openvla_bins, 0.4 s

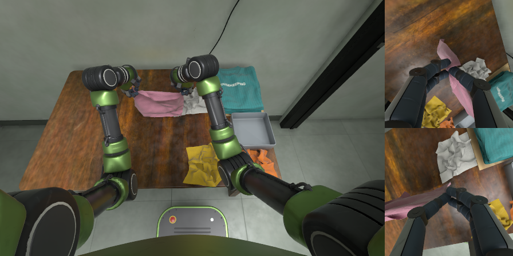R -42 -164 760, -3 17 98, 97 26 -2, 0, tips 0 -6 146, 12 4 147, -12 5 148. L -248 -163 758, -6 18 98, 57 -80 18, 0, tips 0 7 146, 12 -5 148, -12 -6 147. Base. Head 0 60. Camera 859, 0 -50 -87

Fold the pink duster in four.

127 153 141 124 129 128 0 128 128 128 128 128 128 128 128 128 126 152 141 125 130 123 0 128 128 128 128 128 128 128 128 128 128 128 128 128 128
